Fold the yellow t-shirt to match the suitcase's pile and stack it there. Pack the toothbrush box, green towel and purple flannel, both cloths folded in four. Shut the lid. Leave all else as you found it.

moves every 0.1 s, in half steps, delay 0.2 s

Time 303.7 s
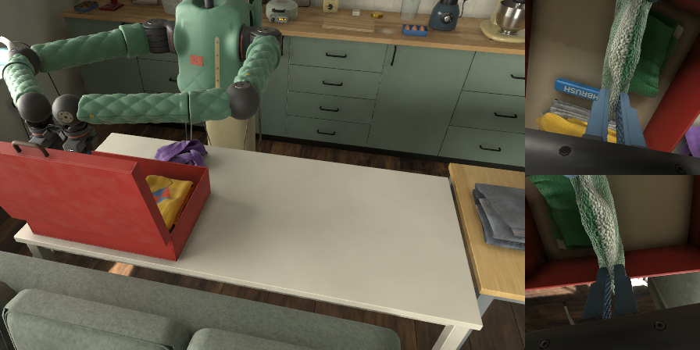C541 R335703492500600500489500401006e272659602 L362704489500600500511500599010e486652519

R502504494 L502504494
R502502494 L502504494
R502508494 L502506494
R502506494 L500504494
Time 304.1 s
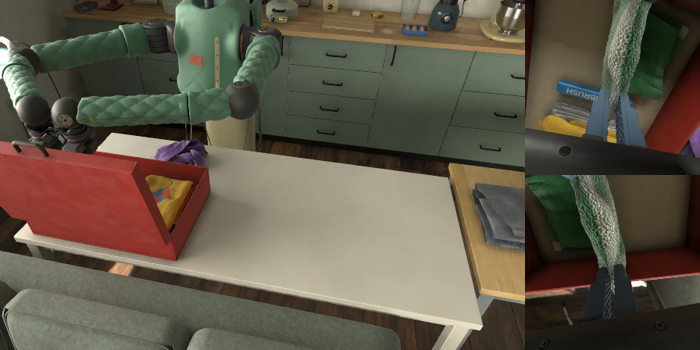C541 R335705490500600500489500401006e273659601 L362705487500600500511500599010e485652519

R502506494 L502504494
R500504494 L502504494
R502504494 L502504494
R502504494 L502504496
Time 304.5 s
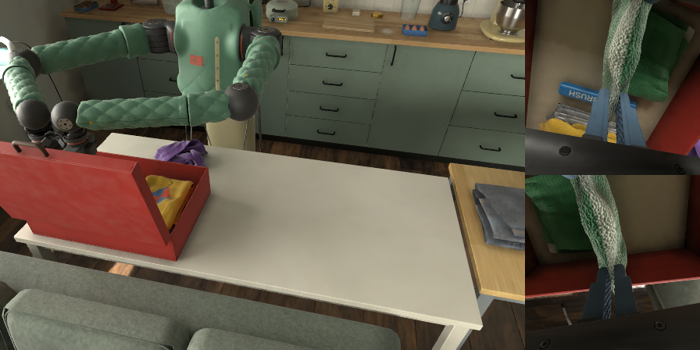C541 R335707488500600500489500401006e274660600 L361707485500600500511500599010e484653519

R502504494 L502504494
R502504494 L502506494
R502504494 L502506494
R502504494 L502506494
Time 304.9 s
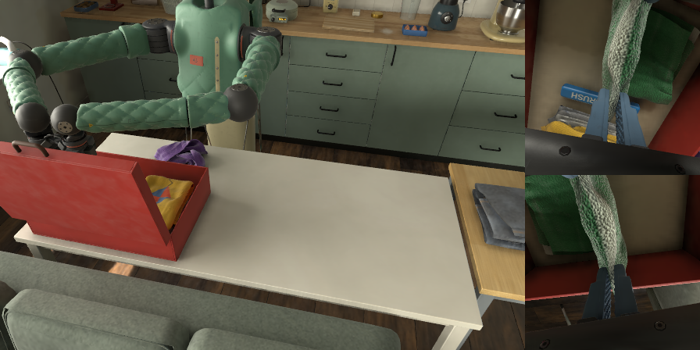C541 R334709487500600500489500401006e274661599 L361709484500600500511500599010e484654519

R502504494 L502504494
R502504492 L502504494
R502504492 L502504494
R502504494 L504506494
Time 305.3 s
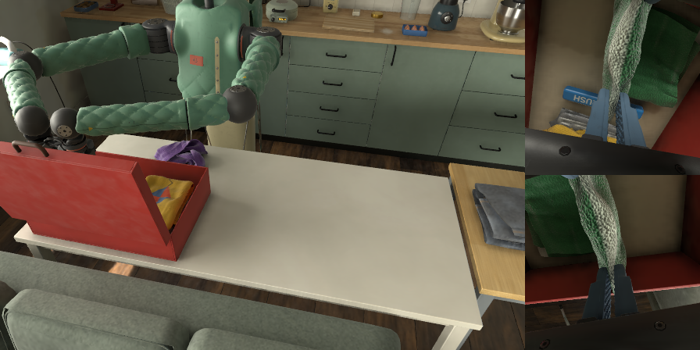C541 R334711485500600500489500401006e275661598 L361710482500600500511500599010e483656519

R502506494 L503506492
R502504494 L502504492
R502504494 L502504494
R502504496 L502504496
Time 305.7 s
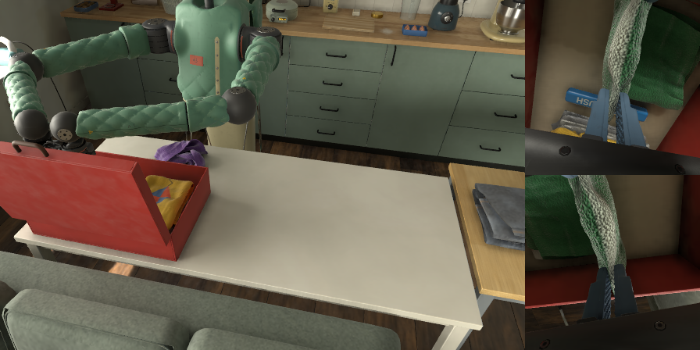C541 R334713483500600500489500401006e276662596 L361712480500600500511500599010e483657519

R502506496 L502504494
R502506494 L502504494
R502504492 L502506494
R502504494 L502506494
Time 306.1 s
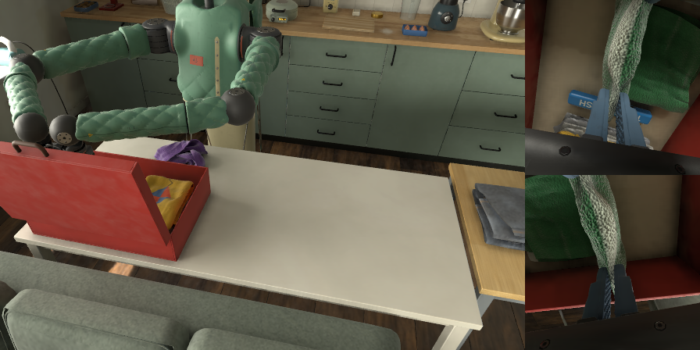C541 R334714482500600500489500401006e277663595 L361714478500600500511500599010e482658519

R502504494 L502504494
R502504494 L502504496
R502504494 L502506496
R502504494 L502506494
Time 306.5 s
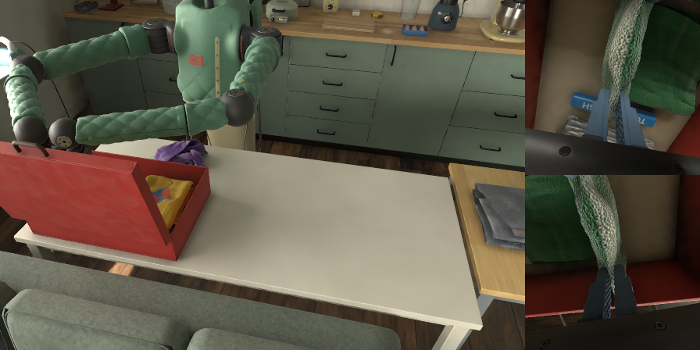C541 R334716480500600500489500401006e278664594 L361716477500600500511500599010e481659519

R502504494e515506481 L502504492
R502504492e515502481 L502504494e478508503
R500504494e515508481 L502506496
R502506496 L502504494
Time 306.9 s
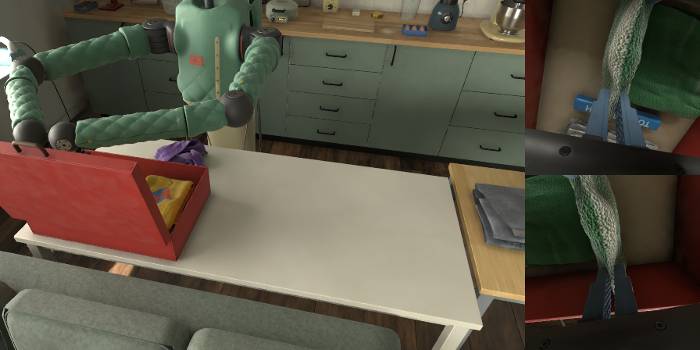C541 R334718478500600500489500401006e279664593 L360718475500600500511500599010e480660519

R502506494 L502504494
R502506494 L502506494
R502504494 L502506494
R502504494 L502504494
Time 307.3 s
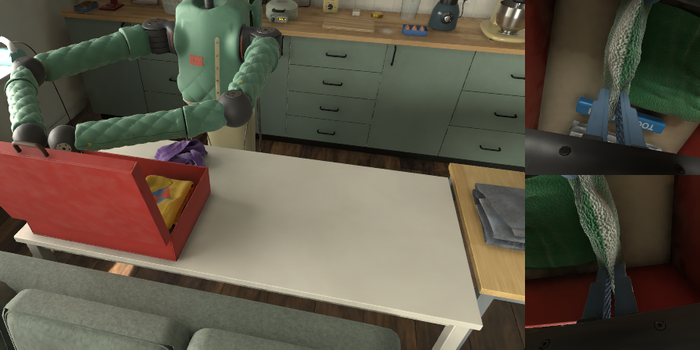C541 R333720476500600500489500401006e280665592 L360720473500600500511500599010e479660520

R502504494 L502504494
R502504494 L502504494
R502504494 L502504494
R502506494 L502504494
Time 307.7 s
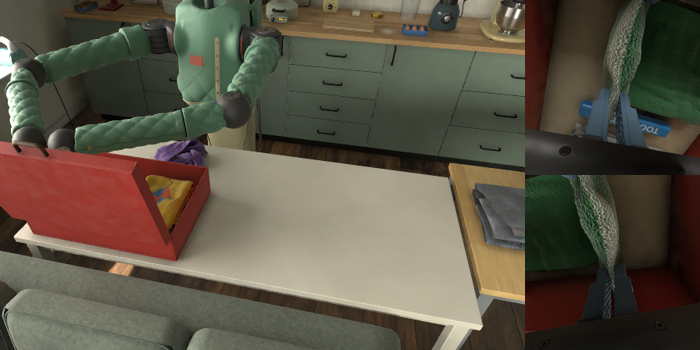C541 R333721475500600500489500401006e280665591 L360721472500600500511500599010e478661520

R502506494 L502506494
R502506494 L502506494
R502504494 L502504494
R502504494 L502504494
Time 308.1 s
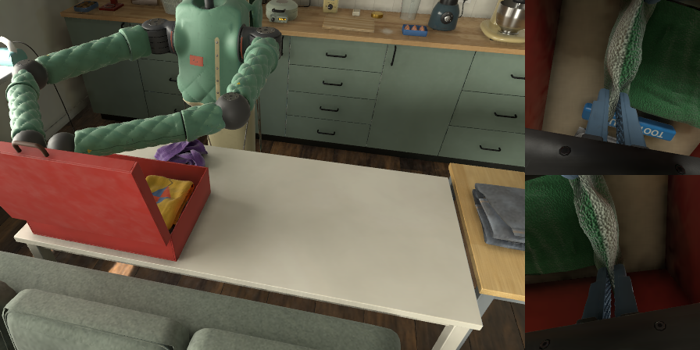C541 R333723473500600500489500401006e282666590 L360723470500600500511500599010e478662520

R502504494 L502504494
R502506494502500500500 L502506494
R502506494 L502506494502500500500
R502504494 L502506496
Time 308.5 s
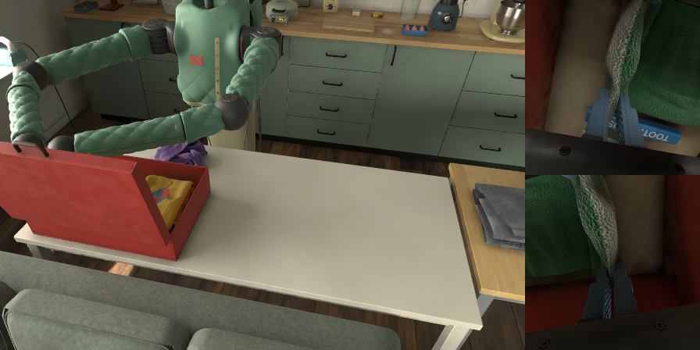C541 R333725471500600500489500401006e283667589 L360725468500600500511500599010e477663520

R502504494 L502504496
R502504494502500500500 L502504494
R500504496 L502504494502500500500
R500504494 L502506496
